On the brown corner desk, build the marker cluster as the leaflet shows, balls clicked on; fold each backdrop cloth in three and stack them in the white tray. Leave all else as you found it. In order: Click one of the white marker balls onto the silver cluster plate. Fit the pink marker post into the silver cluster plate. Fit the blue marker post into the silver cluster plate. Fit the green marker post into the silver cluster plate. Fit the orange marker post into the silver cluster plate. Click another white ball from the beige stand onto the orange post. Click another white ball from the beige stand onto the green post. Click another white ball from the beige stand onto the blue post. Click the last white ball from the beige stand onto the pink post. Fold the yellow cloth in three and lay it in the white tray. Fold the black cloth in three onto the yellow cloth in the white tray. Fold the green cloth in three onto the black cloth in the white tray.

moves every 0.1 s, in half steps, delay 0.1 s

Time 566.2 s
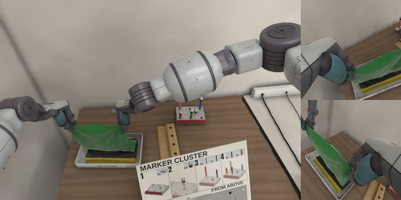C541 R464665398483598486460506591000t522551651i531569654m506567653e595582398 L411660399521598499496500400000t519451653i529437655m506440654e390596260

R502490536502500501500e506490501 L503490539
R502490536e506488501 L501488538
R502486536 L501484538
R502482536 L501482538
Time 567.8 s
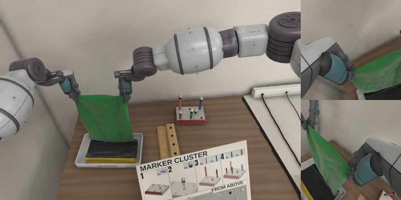C541 R465650429483598487460505591000t522551651i531569654m506567653e599575398 L413644431521598499496500400000t519451653i529437655m506440654e395598291

R502472529 L502474529
R501472531 L501472531
R500474532 L501474533
R501474533e497486498 L501474533500500500500
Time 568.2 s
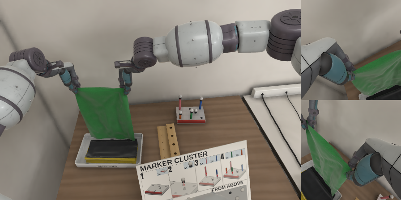C541 R466644435483598487460505591000t522551651i531569654m506567653e599573398 L413639437521598499496500400000t519451653i529437655m506440654e397597297

R503476534 L501474533
R503476534 L501476533
R502480532 L503478534
R501478533 L501478533
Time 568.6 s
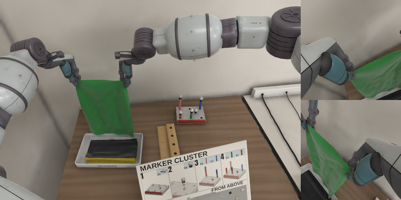C541 R466639442483598487460505591000t522551651i531569654m506567653e599571398 L413634444521598499496500400000t519451653i529437655m506440654e401595305

R500480528 L502480529
R501486519 L501488519
R501494510 L501494510
hold
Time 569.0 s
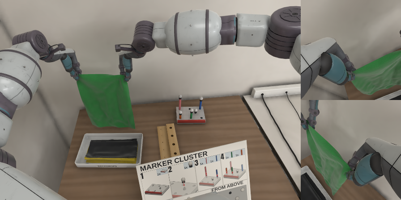C541 R466635447483598487460505591000t522551651i531569654m506567653e598571398 L414630449521598499496500400000t519451653i529437655m506440654e404594311

R500500500
hold
hold
hold
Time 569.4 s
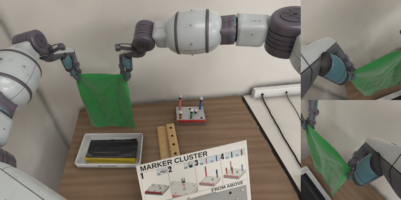C541 R466635447483598487460505592000t522551651i531569654m506567653e598571398 L414630449521598499496500400000t519451653i529437655m506440654e404594311

hold
hold
hold
hold
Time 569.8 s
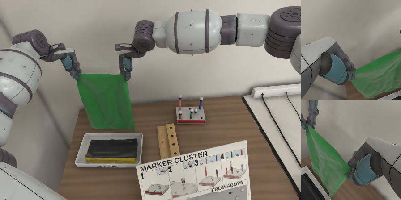C541 R466635447483598487460505592000t522551651i531569654m506567653e598571398 L414630449521598499496500400000t519451653i529437655m506440654e404594311

hold
R500508500 L499506502
R501516503 L500514504
R500526504e496508500 L501526505
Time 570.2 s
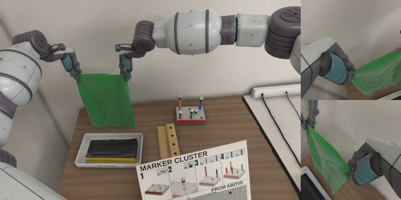C541 R466636447483598487460505592000t522551651i531569654m506567653e598571398 L413631449521598499496500400000t519451653i529437655m506440654e404594311

R500530507e495510501 L500532507
R499530502e497512501 L499534502
R500530496 L499532495
R498520483500500500500 L498518483
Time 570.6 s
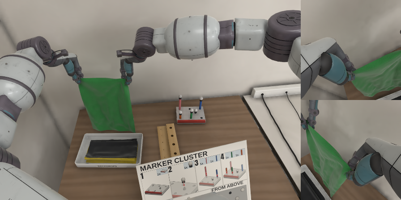C541 R466643448483598487460505591000t522551651i531569654m506567653e597574398 L414638450521598499496500400000t519451653i529437655m506440654e404596312

R500514472 L498510471
R500512465 L499510462
R498508464 L499508462e480496463
R498508464 L498508464
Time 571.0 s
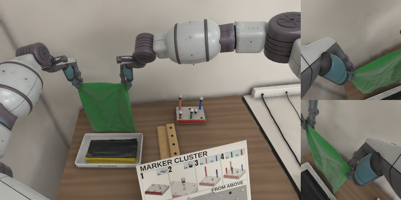C541 R466645442483598487460505591000t522551651i531569654m506567653e598575398 L413640444520598499496500400000t519451653i529437655m506440654e402598306

R500508465e504494500 L499510467
R499508467e503492499 L500510465
R497506466 L498508464
R498508464 L497508461
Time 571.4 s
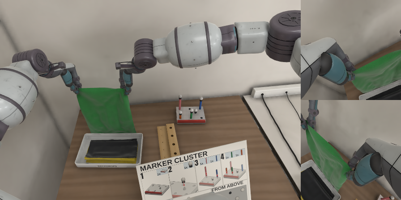C541 R466647435483598487460505592000t522551651i531569654m506567653e599574398 L413642437520598499496500400000t519451653i529437655m506440654e398597299

R498506464 L496508463
R498506464 L498506464
R498506464 L498506464
R498506464e500494500 L501504463
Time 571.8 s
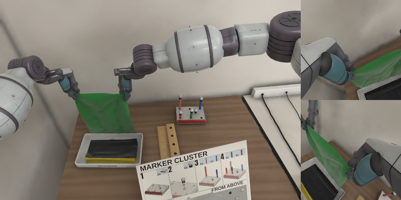C541 R465648428483598487460505592000t522551651i531569654m506567653e599574398 L412643429520598500496500400000t519451653i529437655m506440654e395598291

R498504464e498492499 L500504465
R498504471 L499504469
R499502478 L497502477
R500504484 L500502484
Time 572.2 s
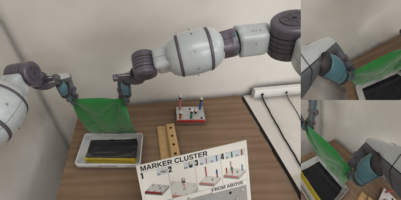C541 R465649421483598487460505592000t522551651i531569654m506567653e599573398 L412644422521598500496500400000t519451653i529437655m506440654e393597284

R500502488 L500502488
R500500488 L500500488
R498500487 L500500488
R499500486 L498500487
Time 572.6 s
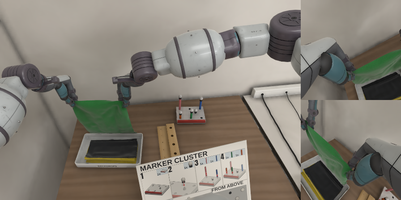C541 R465650418483598487460505592000t522551651i531569654m506567653e599574398 L412645420521598499496500400000t519451653i529437655m506440654e393597280

R499502486 L499502486
R500502488 L499502486
R500502488 L500500488
R500500488 L500500488
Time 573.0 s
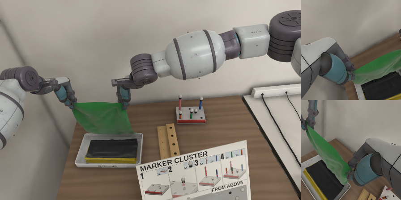C541 R465650416483598487460505592000t522551651i531569654m506567653e599574398 L412645417521598499496500400000t519451653i529437655m506440654e392597278

R499500486 L500500488
R499502486e497494501 L498502487
R498502487e496492500 L498500487
R500500488 L499502486
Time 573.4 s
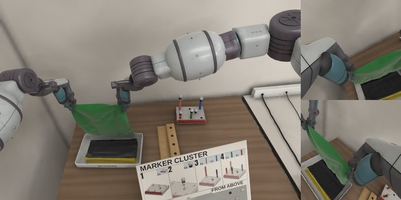C541 R465650413483598487460505591000t522551651i531569654m506567653e599574398 L412645415521598499496500400000t519451653i529437655m506440654e391596275

R499498490 L500498488
R500500493
L501502498
R500498500
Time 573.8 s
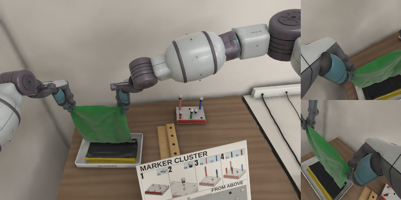C541 R465650411483598487460505592000t522551651i531569654m506567653e598573398 L412645413521598499496500400000t519451653i529437655m506440654e391596273

hold
hold
hold
hold
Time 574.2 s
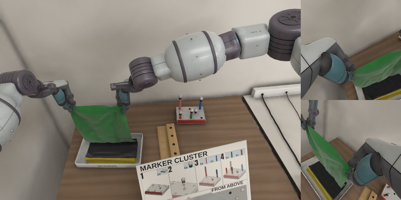C541 R465650411483598487460505591000t522551651i531569654m506567653e599573398 L412645413521598499496500400000t519451653i529437655m506440654e391596273

hold
hold
hold
hold
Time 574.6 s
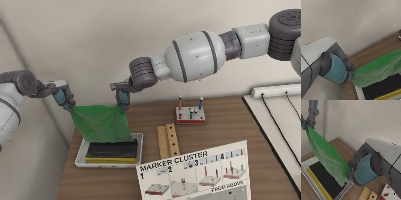C541 R465650411483598487460505591000t522551651i531569654m506567653e599573398 L412645413521598499496500400000t519451653i529437655m506440654e391596273

hold
hold
hold
hold
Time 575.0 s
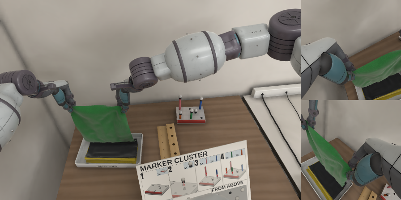C541 R465650411483598487460505591000t522551651i531569654m506567653e599573398 L412645413521598499496500400000t519451653i529437655m506440654e391596273

hold
R499506497 L500506496
R500514493 L500512493
R500524488 L500522488
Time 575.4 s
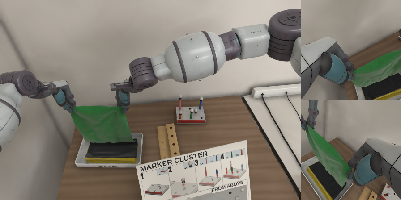C541 R465650411483598487460505592000t522551651i531569654m506567653e599573398 L412645412521598499496500400000t519451653i529437655m506440654e391596273

R499528486 L499526486
R498530483 L498530483
R499528481 L498528483e497496485
R499526478 L499528481
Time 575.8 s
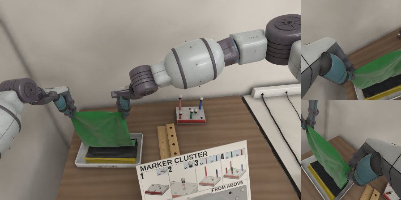C541 R464656408483598487460505592000t522551651i531569654m506567653e598577398 L412651410521598499496500400000t519451653i529437655m506440654e391597270

R500526477e494508499 L499526478
R500528477 L498528476
R498526476 L498526476
R498528476 L500526477
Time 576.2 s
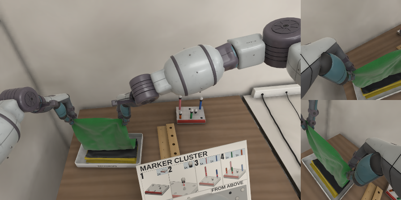C541 R464662403483598487460505592000t522551651i531569654m506567653e597579398 L411657405521598499496500400000t519451653i529437655m506440654e390596266

R499526478 L499526478
R499524478 L499526478
R500526477e491512499 L499526478
R500526477e491512499 L500526477
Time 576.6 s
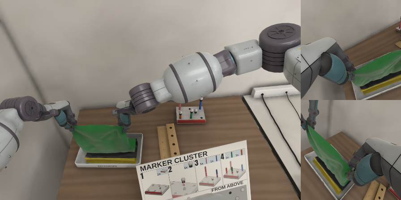C541 R464667399483598487460505591000t522551651i531569654m506567653e595583398 L411662401521598499496500400000t519451653i529437655m506440654e390596262

R499526478e494514499 L499526478
R500524484e494514499 L499522486
R500520493 L499520495
R500518507 L501518510
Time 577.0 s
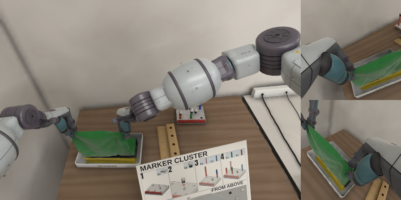C541 R464672395483598487460505592000t522551651i531569654m506567653e594585398 L411667396521598499496500400000t519451653i529437655m506440654e390596258

R501512522 L502512524
R502512532 L502510532
R501512533 L501510533
R501512531 L501512533
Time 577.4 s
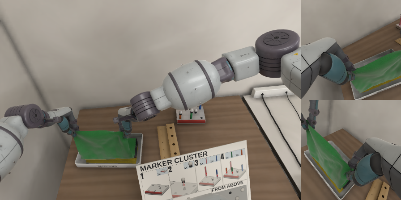C541 R464675398483598487460505592000t522551651i531569654m506567653e594588398 L411670400521598499496500400000t519451653i529437655m506440654e390599262

R501510531e503502499 L501512531
R502514529e503502499 L501516531
R503514530e503504499 L501516531
R503518530e503510502 L502518532
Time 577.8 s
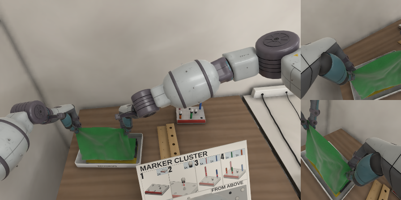C541 R464678405483598487460505591000t522551651i531569654m506567653e595589398 L412673408521598499496500400000t519451653i529437655m506440654e391601269

R502516532e502508501 L502514532
R502516529 L501514531
R502512529 L501512531
R502516529 L502518529
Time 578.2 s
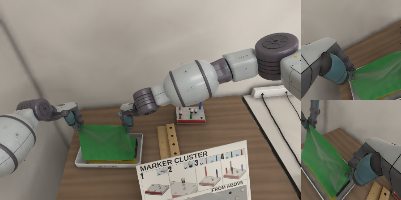C541 R465681411483598487460505591000t522551651i531569654m506567653e595590398 L412676414521598499496500400000t519451653i529437655m506440654e393605275

R502516529 L502518529
R502512524 L501512526
R502508517 L501508519e505500519
R501504510
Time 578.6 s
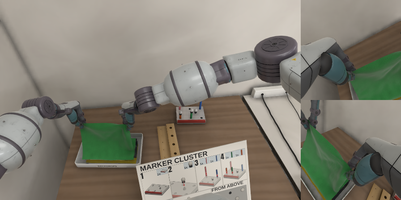C541 R465684417483598487460506591000t522551651i531569654m506567653e595593398 L412679420521598499496500400000t519451653i529437655m506440654e394607281

L499500502
hold
hold
hold
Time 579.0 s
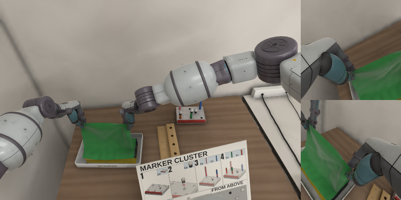C541 R465684417483598487460505592000t522551651i531569654m506567653e595593398 L412679420521598499496500400000t519451653i529437655m506440654e395607283

hold
hold
hold
hold
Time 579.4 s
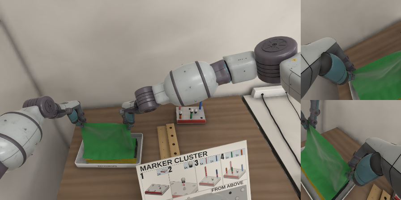C541 R465684418483598487460505592000t522551651i531569654m506567653e595593398 L412679421521598499496500400000t519451653i529437655m506440654e395607282

hold
hold
R500504504 L501504505
R500508507 L501506510
R502512513 L501512514
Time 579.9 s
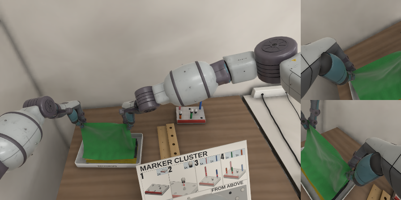C541 R465684418483598487460505592000t522551651i531569654m506567653e595593398 L412680421521598499496500400000t519451653i529437655m506440654e395607283

R501514519 L499514518
R501514522e496504500 L502516520
R501516519e496504500 L501516522
R502514520e497506498 L501514519
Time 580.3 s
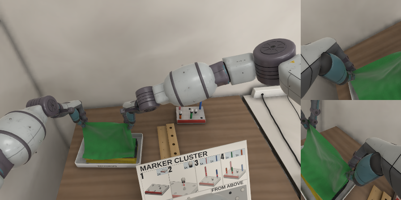C541 R465688422483598487460506592000t522551651i531569654m506567653e595595397 L412683425521598499496500400000t519451653i529437655m506440654e396609286

R501516519e497510498 L502514520
R501514519 L502514520
R501516519 L501518519
R502512517 L500512516
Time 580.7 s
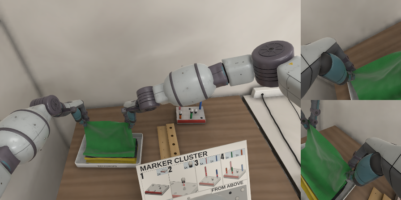C541 R465690425483598487460506592000t522551651i531569654m506567653e594596397 L413685428521598499496500400000t519451653i529437655m506440654e398611291

R500508512 L500508512
L499506506
R500502500
hold
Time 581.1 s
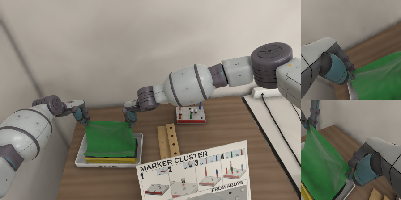C541 R465692428483598487460505592000t522551651i531569654m506567653e593598397 L413687431521598499496500400000t519451653i529437655m506440654e399613294

hold
R500500500
hold
R500500500
R501504503 L501504503
R500510507 L500510504
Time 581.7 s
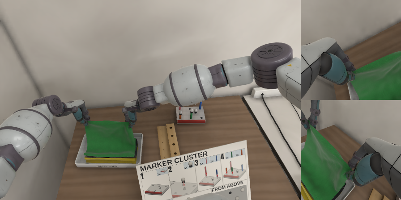C541 R465692428483598487460505592000t522551651i531569654m506567653e594598397 L413687431521598499496500400000t519451653i529437655m506440654e399613294

R501518510 L502516508
R500522512 L500520512
R501522514 L500522512
R501522514e492508498 L498522511
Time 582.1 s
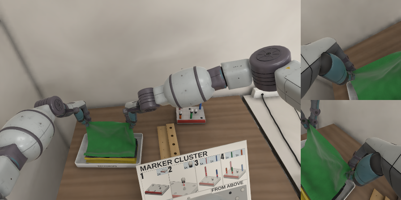C541 R466696430483598487460506592000t522551651i531569654m506567653e593600396 L413691433521598499496500400000t519451653i529437655m506440654e401614296

R502522513 L499522509
R499522509 L500522507
R501524505 L499524502
R501524503 L499522497
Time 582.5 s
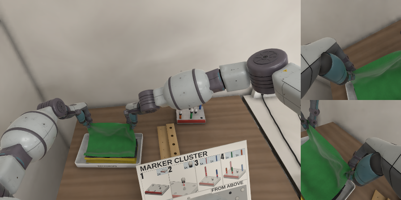C541 R466701432483598487460506592000t522551651i531569654m506567653e591602396 L413696435521598499496500400000t519451653i529437655m506440654e402617298

R499520495 L501520491
R498516487 L499518486
R500516484 L498516480e494496487
R500516484 L499516478
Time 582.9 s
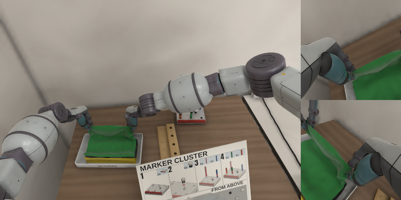C541 R466705431483598487460505592000t522551651i531569654m506567653e591606395 L413700433521598499496500400000t519451653i529437655m506440654e403619297

R498514483 L499514478
R498512480 L500514477
R499510478e499502502 L500512477
R499508481 L498510476
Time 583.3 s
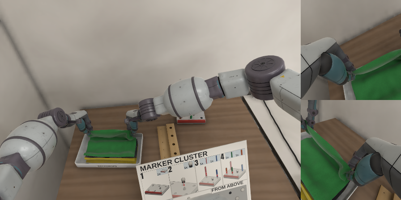C541 R465708427483598487460505592000t522551651i531569654m506567653e591608395 L413703428521598499496500400000t519451653i529437655m506440654e401618293

R499508486 L499508481
R499504490 L500504488
R500502496 L499502495
hold
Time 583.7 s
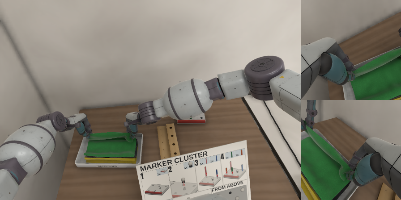C541 R465709424483598487460505592000t522551651i531569654m506567653e591608395 L412704425521598500496500400000t519451653i529437655m506440654e400618290

hold
hold
R499500497 L500502496502500501500
R500502496 L501504491504500500500
R500504493 L501506487507500500500
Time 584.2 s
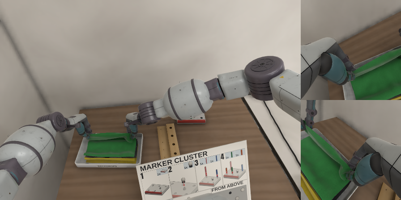C541 R465709424483598487460505592000t522551651i531569654m506567653e591609395 L412704424521598500496501400000t519451653i529437655m506440654e400618289

R501506491 L499508486509500501500
R499506490 L498508483510500499500
R499506490 L498510483510500499500
R500506488 L498510483510500499500
